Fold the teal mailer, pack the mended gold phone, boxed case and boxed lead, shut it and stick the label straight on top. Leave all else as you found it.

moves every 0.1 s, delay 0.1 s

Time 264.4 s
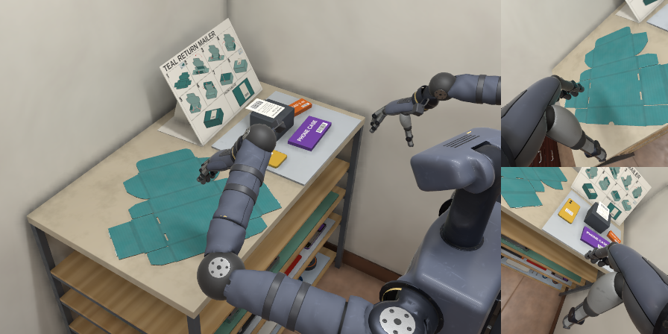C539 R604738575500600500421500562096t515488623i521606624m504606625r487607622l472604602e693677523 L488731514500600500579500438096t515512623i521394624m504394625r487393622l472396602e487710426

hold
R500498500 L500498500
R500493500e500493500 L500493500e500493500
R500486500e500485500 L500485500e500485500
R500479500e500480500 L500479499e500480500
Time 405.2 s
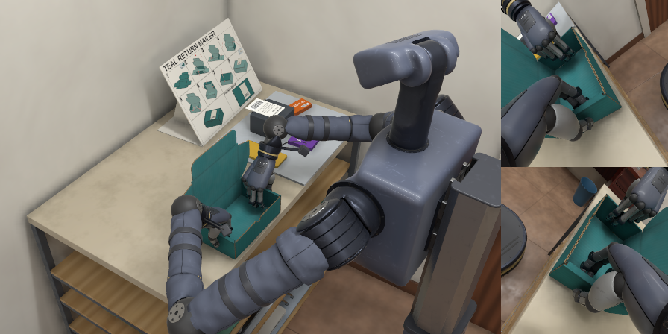C539 R512780553505600507445509417017t516529624i523562624m506561623r490544564l479540554e598734579 L481779512499600502444501417005t514463623i523443625m506442624r490457556l478458551e472732414

Ri500498500m500498500r500500497l500501498
Rr500500497l500501498
R499496501495501503500r500500497 L501507498499500499500
R500492504490501507500r500500498l500501499 L502515495498500499500
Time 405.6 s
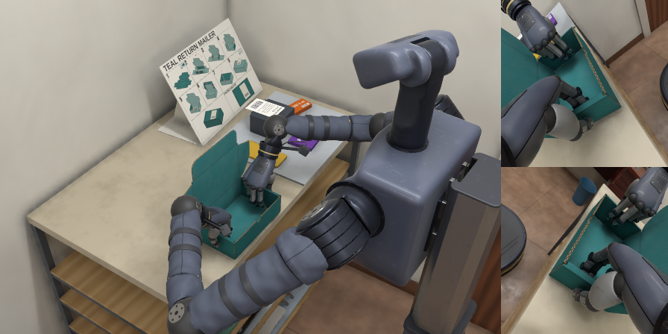C539 R512780553505600507444508417015t516529624i523560624m506559623r490545562l479541552e598734579 L481779512499600502444501417005t513463623i523443625m506442624r490457556l478458551e472732414

R501493505491501507500r500500498 L503517494t503488496i499505498
Rt501517495i500497499m500497500
Rr500499499
Rt501513496
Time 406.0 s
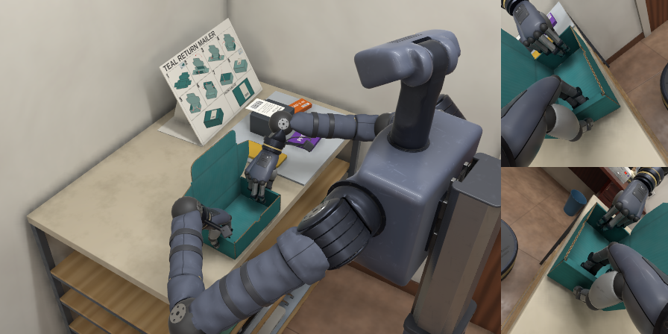C539 R512777554497600497444496417009t516533624i523558623m506557623r490546560l478542551e602734579 L482780512499600502444501417005t513463623i523444624m506443624r490457555l478458551e472732414

Ri500498500m500498500r500499499
Rr500499499
Rt500513496
Rt500514496i500499500m500498499r500499499
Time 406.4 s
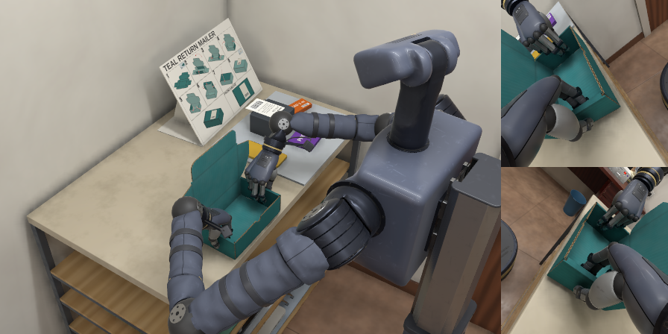C539 R512777554497600497444496417007t516534624i523556623m506555623r490546559l478542551e602734579 L482780512499600502444501417005t513463623i523444624m506443624r490457555l478458551e472732414

R498500499499500500500t501517494i499497499m500497498r500498499 L502513495t504485495i499506498m500505498
R498498500499501500500t502525490i499493498m499493497 L501507496499501497500t505476490i498510496m500509496
R499495501499502501500t502527489i499492497m499492496 L500499497500501496500t505475489i498511496m500509495
R500493503r500499499 L500492500501501496500t505475489
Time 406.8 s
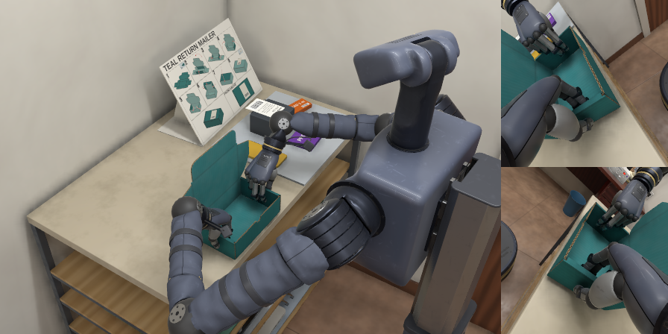C539 R512777555497600496443495418005t516535624i523555623m506555623r489545558l478542551e603734579 L482779511500600502443501418004t513463623i523444624m506444624r490457555l478458551e472732414

R501493507499502500500t502527489i498492497m500491496 L499487506502501497500i498512495m499510495
R503494515499502500500i498491497m500490495r500499498 L499487517502502499500i498513495
R504496524499503500500m500489495 L499491527501503500500
R503497530499503500500t502525489i499490496 L500494533500503500500
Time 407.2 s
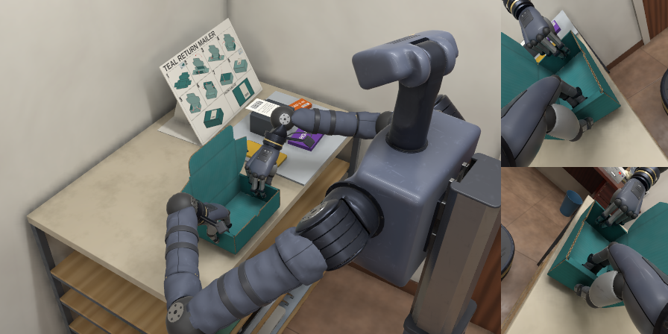C539 R513774559496600495441494419004t516537624i523556624m506556624r490544557l478542551e605732580 L481775516503600504441505419004t514462623i523444625m505443624r490457556l478458551e471732420

R503497531500503500500 L500495534500502500500
R504496530500502500500 L499495534500502500500
R504496528500502500500 L499495531500503500500
R502497518 L500497520501502500500
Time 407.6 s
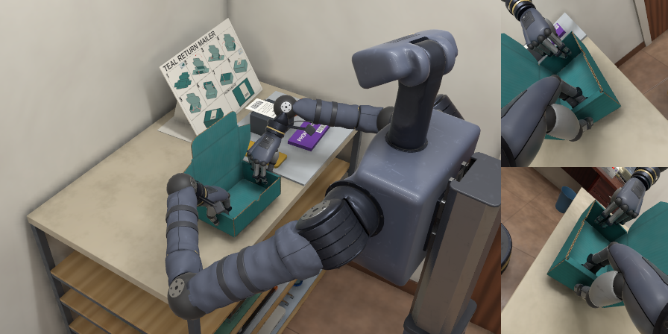C539 R514772572496600494438493422004t516537624i523555624m507556624r490543556l478542551e605730582 L481773530504600503438505422004t514462623i524444625m505443624r490457556l478458551e471731436

L500499507
hold
R500500498
hold
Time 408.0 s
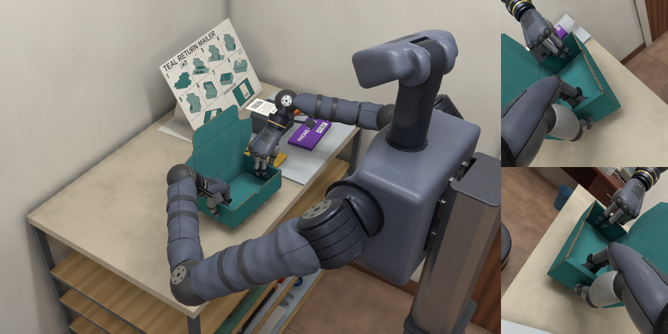C539 R514772576496600494437493423004t516537624i523555624m507556624r490543556l478542551e605729583 L481772534504600503437505423004t514462623i524444625m505443624r490457556l478458551e471731438

hold
L501500500
R501501500 L501500499
Lt503476490
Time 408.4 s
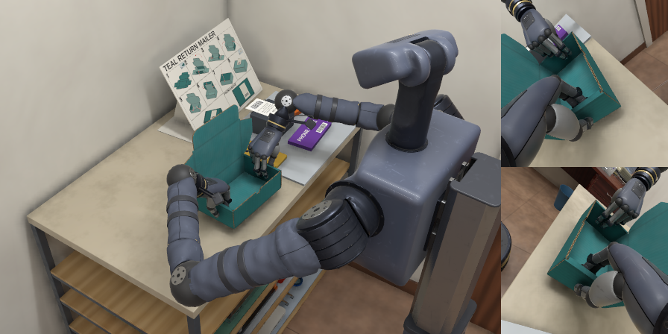C539 R514772576496600495437493422004t516537624i523555624m507556624r490543556l478542551e605729583 L481772534504600504437505422004t514462623i524444625m505443624r490457556l478458551e471732437

L500500499
hold
hold
B504500503
B517500511
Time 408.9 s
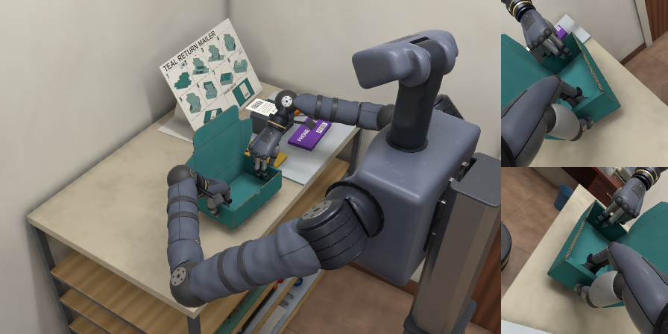C539 R515772576496600495437493422004t516537624i523556624m507556624r490543556l478542551e605729583 L481772534504600504437505422004t514462623i524443625m505443624r490457556l478458551e471732437

Rt503525489m498489494 B532501522
R495502502 L495503502 B542501529
L494504501 B541501527
B531501520
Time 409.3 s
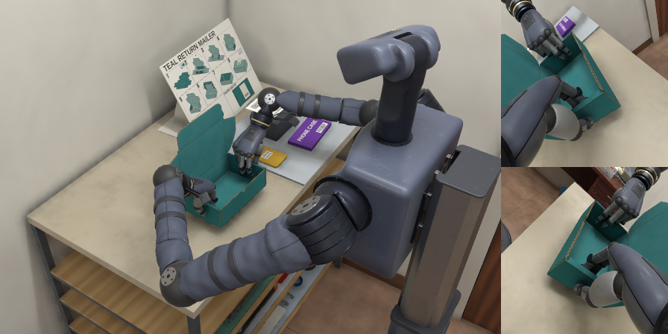C539 R495772579496600494442493418004t516537624i523556624m505556624r490543556l478542551e583729593 L465773535503600504442505418004t514462623i524443625m505443624r490457556l478458551e460732438

R504498498 L504497498 B514500510
hold
hold
R507497497 Li497514494
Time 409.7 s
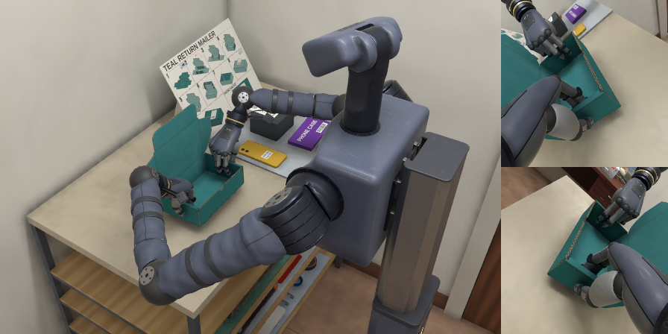C539 R487773580497600494445493417004t516537624i523556624m505556624r490543556l478542551e579729596 L458773536504600504445505417004t514462623i524443625m505443624r490457556l478458551e458732438

hold
hold
hold
hold
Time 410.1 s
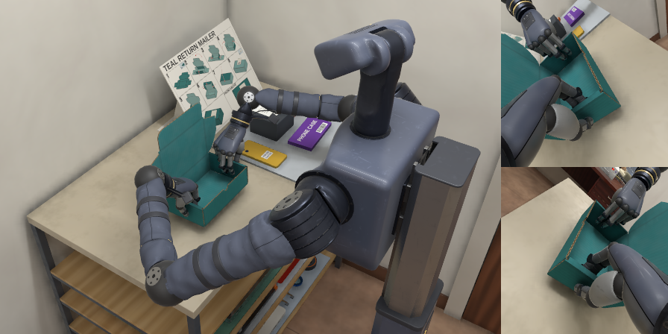C539 R488773580497600494445493417004t516537624i523556624m505556624r490543556l478542551e578730595 L458773535504600504445505417004t514462623i524443625m505443624r490457556l478458551e458732438

hold
Lt502477490
R499502500 L498502500
R497511501501500499500 L496510501
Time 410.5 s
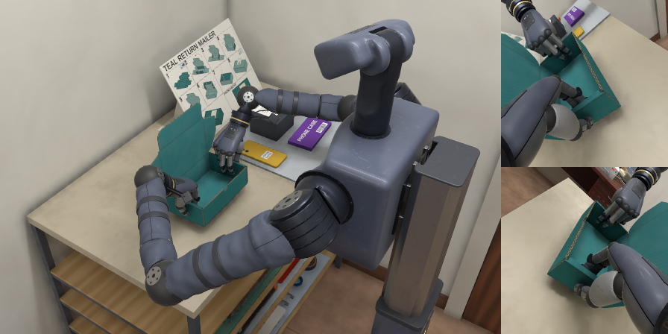C539 R489772580496600494445493417004t516537624i523556624m505556624r490543556l478542551e578729595 L459772535503600504444505417004t513462623i524443625m505443624r490457556l478458551e458732438

R496518500t502519493i498492497m500491496 L496516500t502483493i498511496m500508496
R498515500501500500500t501506498i499497499m500497499 L498514499501500501500t501494498i499504499m500503499
R500508500t500499500i500501500m500501500 L500508499t500501500i500499500m500499500
R501503500t500498500i501502500m500502500 L500504499t500502500i500498500m500498500
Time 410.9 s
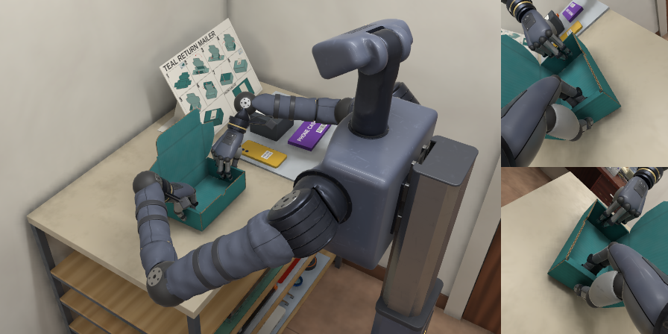C539 R487778580497600495445494417005t516536624i523556624m505556624r490543556l478542551e577731594 L457778535503600505444505417005t513463623i524443625m505442625r490457556l478458551e459733438

Rt500497500i501503500m500503500 Lt500503500i500497500m500497500
Rt500496500i500504500m500504500 Lt500504500i500496500m500496500
R500500500t500490500i500512501m500512501r500498503l501498502 L500499500t501511501i500489500m500490500r500502504l501502502
Rt499491500m500510501r500499503l500499503 Li500491500r500501504l500501503
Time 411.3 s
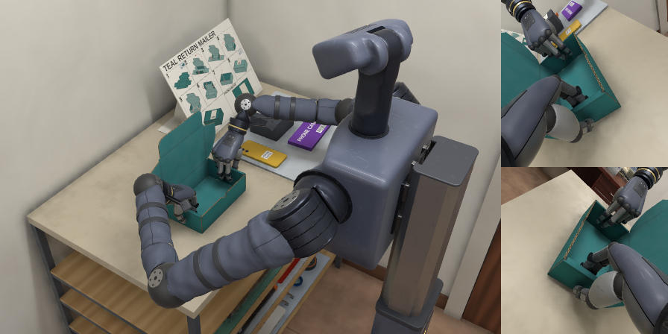C539 R487778580497600496445495417014t516532624i524561624m505561624r490543556l478542551e577731594 L457779535503600505444505417014t513467623i524438625m505438625r490457556l478458551e459734438

Ri500507501m501507501r500498506l501498506 Lm501494501r500502507l500501504
R499499499r500499504l500499503 Lt501503500m501498500
Rr500499504l501498503 L500499500r500500504l502502504
Rr500500504l500499503 Lr500500502l501502503
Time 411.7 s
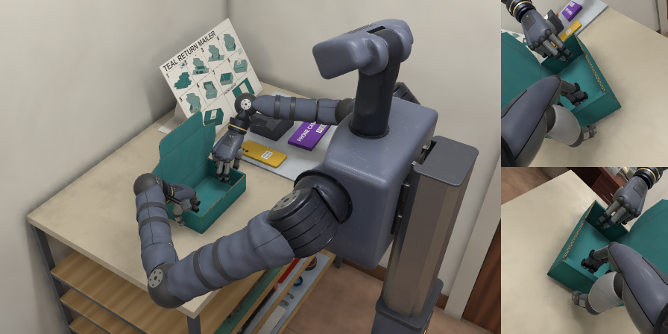C539 R487778580497600496445495417031t515524624i524570625m506569625r490541562l479540556e577731594 L457778535503600505444505417030t514475624i524430625m506430625r490460563l478459555e459733438

Rr500500505 Lr500500502l501501503
Rr500500506
Rr500500505 Lr500500501
Rr500500504l501500501 Ll500500501
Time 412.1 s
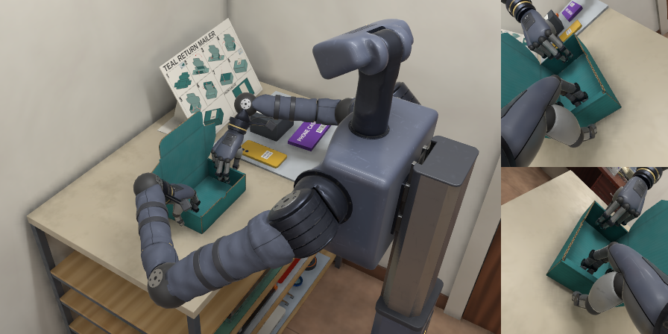C539 R487778580497600496445494417031t515524624i524570625m506570625r490540566l478539559e577731594 L457778535502600505444505417031t515476624i524430625m506430625r490459565l479461559e459733438

R500492500t500493500i500507500m500507500 L499491499
R501468502t500485500i500515500m500516500 L497467497499499499500
R506449508t500478500i500522500m500523500r500500499 L495452492499494498500
R518453517501500499500t500480500i500519500m500520500 L492458485498484495500
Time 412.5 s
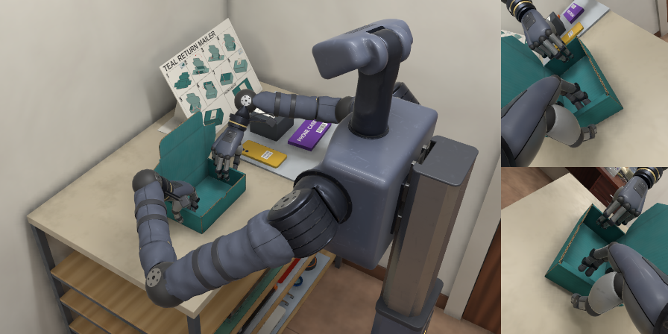C539 R487769581497600496445494417052t515514624i524581626m506581626r490540569l479539560e578727597 L456769534503600504446505416031t515476624i524430625m506430625r490460566l479461560e456730436

R530468526502500498500r500500498 L489473478496475491500
R539481535502500498500r500500498 L486484474495468489500
R542490544502500498500m500501500r500500498 L484490474496464488500t500496500i500505500m500504500
R538492553i500501500 L481491477497463487500
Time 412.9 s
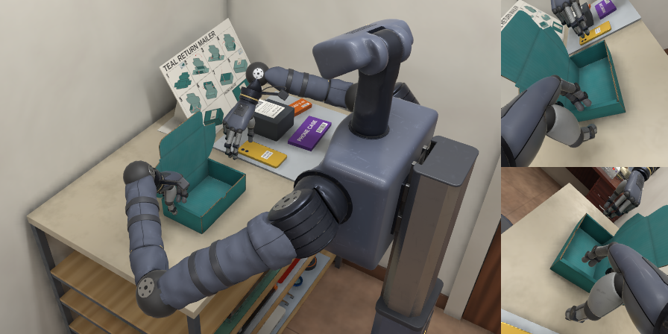C539 R499757591498600498445498417083t515497624i524596626m506596625r490540567l479539560e586721601 L453759526513599502477505403031t515476624i524430625m506430625r490460566l479461560e456728426

R530497552 L478490484499463485500t500496500i500505500m500504500
R518509540499500500500 L473489494503464484500t500496500i500504500m500504500
R509519524 L470489503507465483500t500497499i500503499m500501499
R503518510 L468489509509466483500t500500501i500501500m500501500
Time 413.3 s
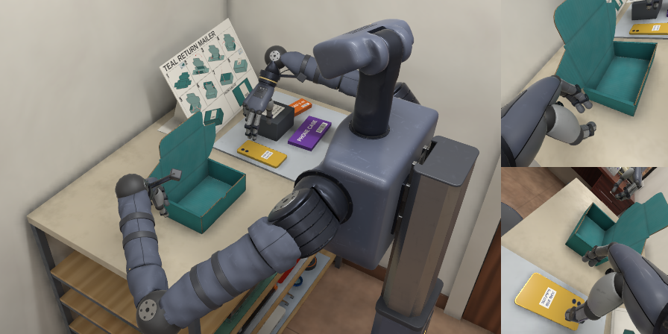C539 R512757613499600498444498417084t515497624i524597626m506597626r490540566l479539560e593717603 L442753520532593518538504408019t515470624i524437626m506436625r490460566l479461560e458728414

R501512502e501500500 L468489511510466484500t500496499i500503499m500502500e504506499
R500506500 L469489512511466484500t501487496i499507498m500506498r500500498l501499498
L475491510509472487500t500499500i500500501m500499500r500500501l501500500
L487495506505485493500t500495499i500501500m500501500r500500499l500500499
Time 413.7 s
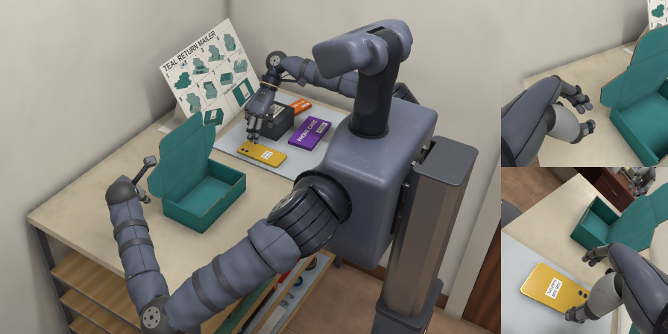C539 R513762615499600498445498417084t515497624i524597626m506597626r490540566l479539560e593717603 L430749525537581545575502434011t515465623i523441624m506438624r490459565l479461559e460730414

L496498503t499507502i501496501m500498502r500500501l500500501
hold
hold
hold
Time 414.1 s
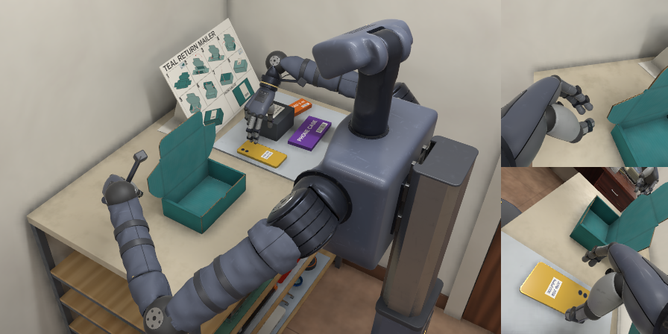C539 R513762615499600498445498417084t515497624i524597626m506597626r490540566l479539560e593717603 L426747527536576554583500445014t515467624i524439625m506437625r490460566l479461559e460732415

hold
L501501500
hold
hold
hold
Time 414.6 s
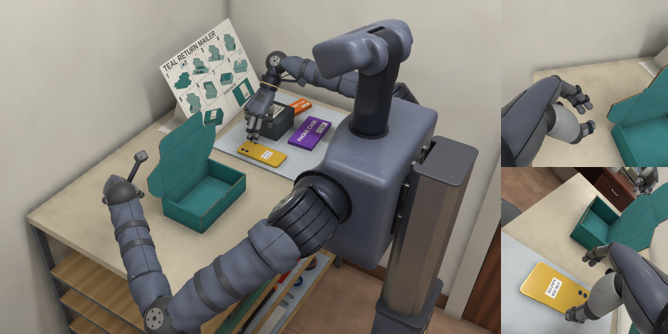C539 R513762615499600498445498417084t515497624i524597626m506597626r490540566l479539560e593717603 L427747527535577554583500445016t515469624i524438625m506437625r490459566l479461560e461732415

R500516500
R500532500
R501540500
R501538501
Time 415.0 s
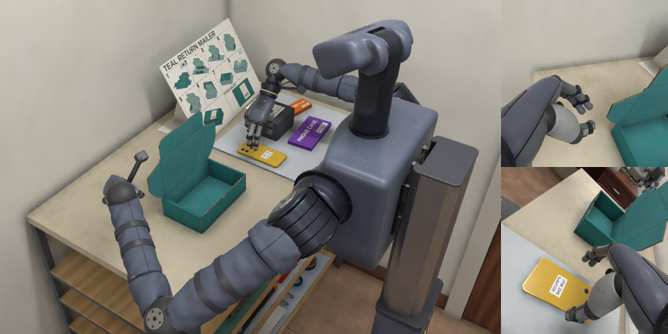C539 R513771615499600498445498417084t515497624i524597626m506597626r490540566l479539560e592720601 L427747527535577554583500445016t515469624i524438625m506437625r490459566l479461560e461732415

R500532501
R500524500 L500500499
R500513500
hold
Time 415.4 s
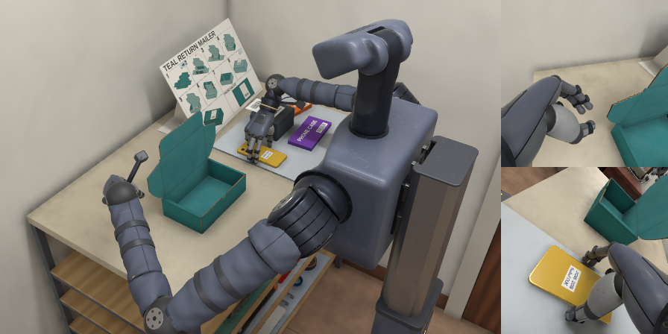C539 R512783615499600498445498417085t515496624i524597626m507596625r490540566l479539560e590725599 L427747527535577554583500445016t515469624i524438625m506437625r490459566l479461560e461732415

R501504500t500506500i500496500m500495500
hold
Rt500507500m500495500
Rt500508501i500496500
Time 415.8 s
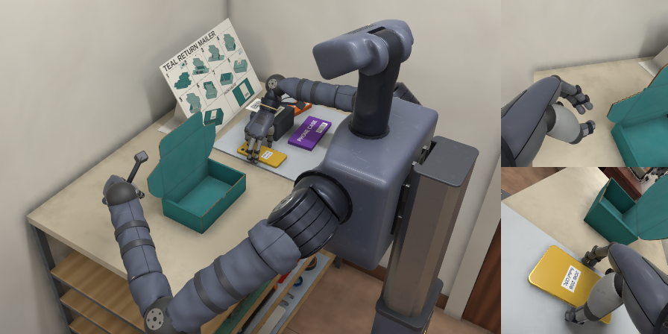C539 R513783615499600499445498417083t515497624i524593626m507596625r490540566l479539560e590725599 L427747527535577554583500445016t515469624i524438625m506437625r490459566l479461560e461732415

Rt500508501i500496500
Rt500508501i500496500m500499501
Ri500496500
Ri500496500
Ri500501500
hold
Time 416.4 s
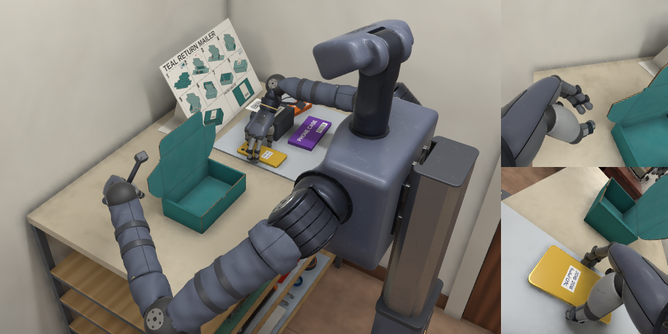C539 R513783615499600499445498417078t515499624i524588626m507595625r490540566l479539560e590725599 L427747527535577554583500445016t515469624i524438625m506437625r490459566l479461560e461732415

Rt500503501i500500499
Rt500511501i500495500m500496500r500500499l500501499
Rt500519501i499491500m500492500r500500497l500500497
Rt501525500i499490501m500489500
Ri499491500r500500497l501500497
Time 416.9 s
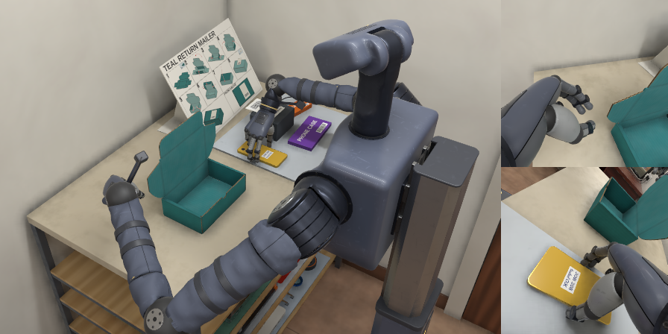C539 R513783615499600499444499417072t515501625i523586626m507591625r490540564l479539557e590725599 L427747526535577554583500445016t515469624i524438625m506437625r490459566l479461560e461732415

Rt501524499i499489499r500500497l501501497
Ri499488499r500500497
Ri499487499r500500497l500500498
Rt501524499m499495500r500500497l500500498
R500500499
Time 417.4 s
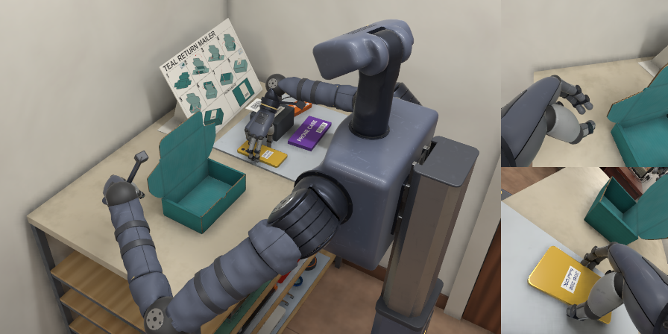C539 R513783615499600499444499417070t515502625i523586625m507588625r490540560l479540554e590725599 L427747527535577554583500445016t515469624i524438625m506437625r490459566l479461560e461732415

R500492499r500501497l500501498
R499473500
R499449500
R500439498500502500500
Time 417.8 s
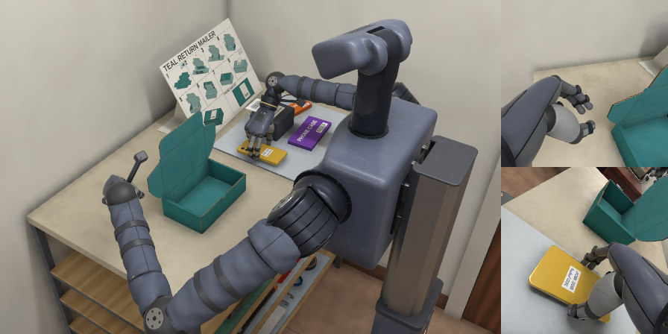C539 R512778615499600499445498417069t514504625i523587625m506588626r490541557l479540552e591723600 L427748527536577554583500445016t515469624i524438625m506437625r490459566l479461560e461732415

R499442496500506500500t503522499i499485499m500495499r499501499l500501499e511478509
R496456492500514500500
R493474487500525500500
R491488482499533500500r500502499
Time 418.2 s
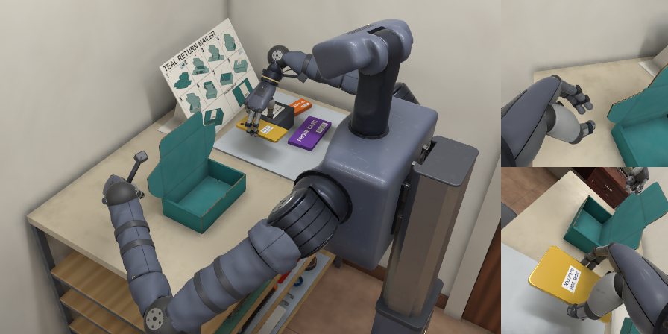C539 R511754612499600499432499426069t515503625i523587625m506588625r490541556l478541551e599714603 L427747527536577554583500445016t515469624i524438625m506437625r490459566l479461560e461732415

R490494480500538500500
R488498477500539499500
R485500474500538500500
R479502469500536500500
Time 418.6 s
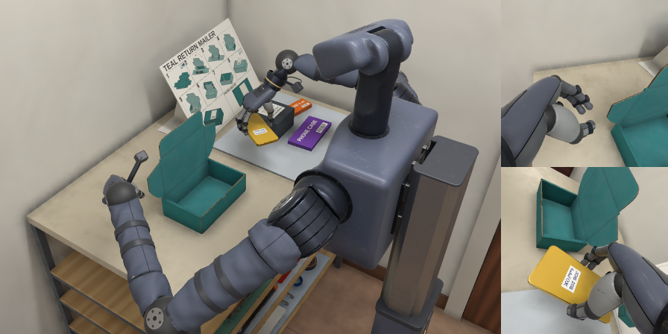C539 R507752603500600500404500473069t515503625i523587625m506588625r490543556l478542551e607712602 L427747527535577554583500444016t515469624i524438625m506437625r490459566l479461560e461732415

R472504462500533500500
R465506455500530500500
R459508449500528501500
R454511445500526500500
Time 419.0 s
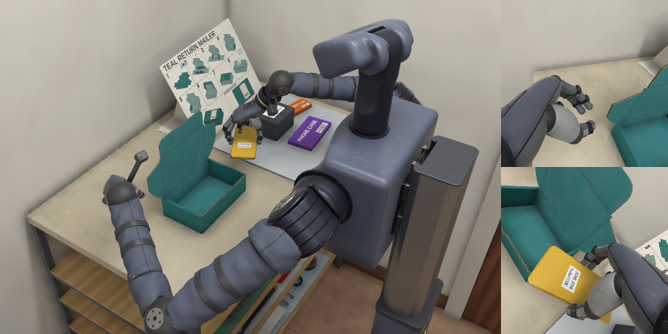C539 R496754589500600500401500515069t515503625i523587625m506588625r490543556l478542551e598720601 L427747527535577554583500445016t515469624i524438625m506437625r490459566l479461560e461732415

R452512442500524500500
R456515448501521500500
R464520460501516499500
R475527475500509499500
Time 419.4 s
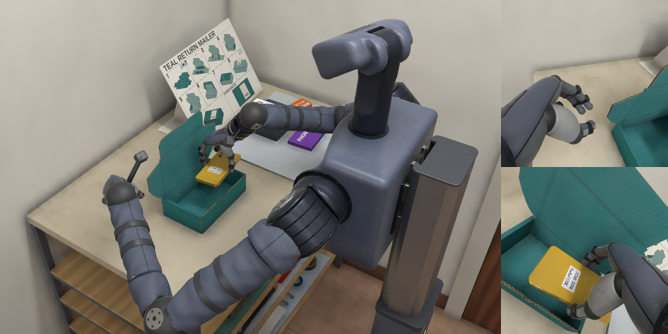C539 R475760564500600500414500551069t515503625i523587625m506588625r490543556l478542551e563738584 L426747527536577554583500445016t515469624i524438625m506437625r490459566l479461560e461732415

R487534489
R496540497500501500500
R500542500e510510493
R500536500t500511500i500493500m500498500e509507496
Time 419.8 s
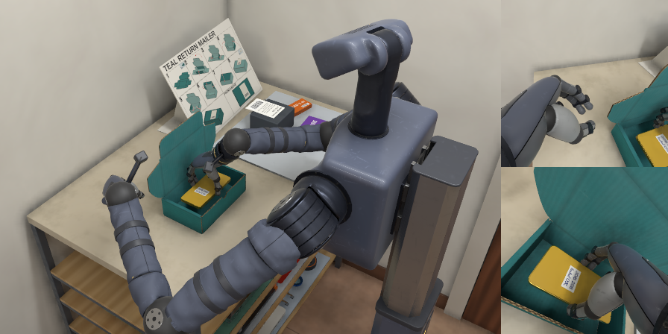C539 R470775559500600500417501556069t515503625i523587625m506588625r490543556l478542551e563744578 L427747527535577554583500445016t515469624i524438625m506437625r490459566l479461560e461732415

R500522500t499500500i500499500m500499500
R501510500t500498500i500501500m500501500
Rt500498500i500503500m500503500
R501501500t501497500i500504500m500505500
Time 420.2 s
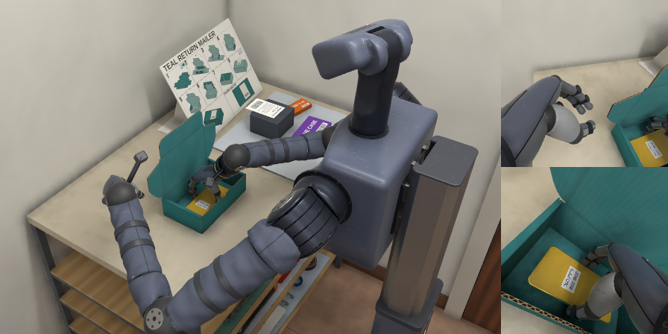C539 R470784559500600500417500556072t514501624i524588625m506588625r490543556l478542551e564745578 L427747527536577554583500445016t515469624i524438625m506437625r490459566l479461560e461732415

hold
Rt501500500m500504500
R500488500t500501500
R500465500m500504500
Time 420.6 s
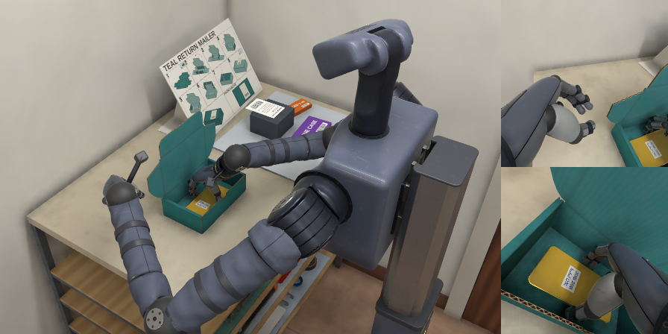C539 R470783559500600500417500556078t515499624i524591625m506592625r490543556l478542551e564745578 L427747527535577554583500445016t515469624i524438625m506437625r490459566l479461560e461732415

R503448502t500493500i500510500m500509500r500498504l500499503
R510445504t500491499i500511500m500510500
R522456516500499500500t500493499r500498507l501498506e510484521
R536474534l501499504e536483529
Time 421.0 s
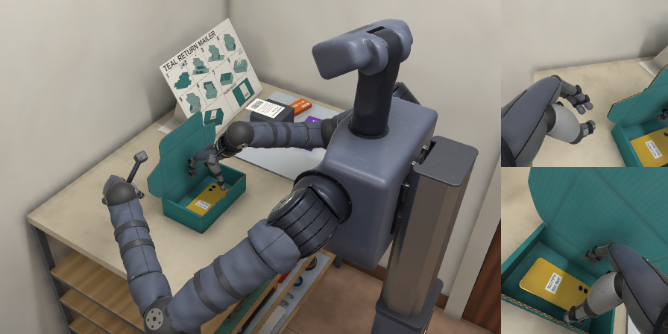C539 R473762560500600500417500556095t515492624i524602625m506602625r490541559l478540553e562741581 L427747527536577554583500445016t515469624i524438625m506437625r490459566l479461560e461732415

R547488549500499500500i500501500r500500504l500500503
R552495555500498500500r500500502l500500502
R553496555r500500502
R553496554500499500500r500500502
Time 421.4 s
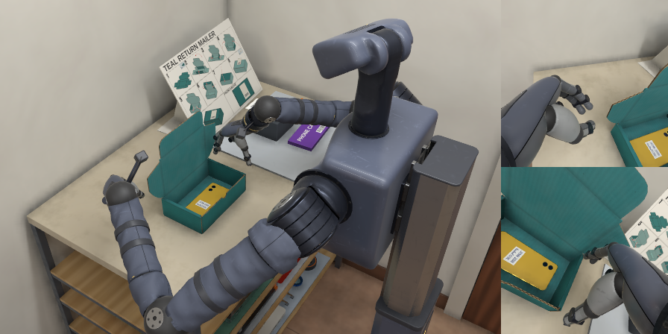C539 R496757584499600500416499554096t515491624i524604625m506604625r490541564l478539558e591729596 L427747527536577554583500444016t515469624i524438625m506437625r490459566l479461560e461732415

R553495553500498500500l501500501
R555495553e570439509
R556495553500499500500e563425504
R556494552501499500500l500500501e551413498
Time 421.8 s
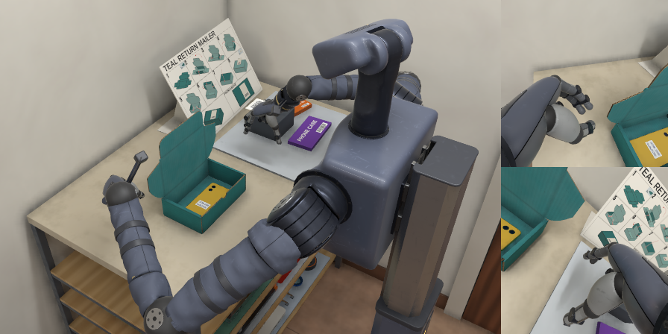C539 R519756607499600500415499552096t515491624i524603625m506604625r490541566l479539559e621704600 L427747527536577554583500444016t515469624i524438625m506437625r490459566l479461560e461732415

R555494551501499500500
R555494551500498500500
R552495549
R547498545
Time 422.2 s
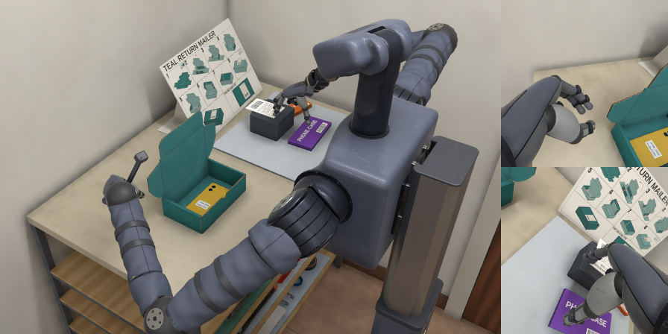C539 R542753629499600500413499550096t515491624i524603625m506604625r490541566l479539560e631668596 L427747527536577554583500445016t515469624i524438625m506437625r490459566l479461560e461732415

R537507536500500501500
R524519523
R511523510
R504514503
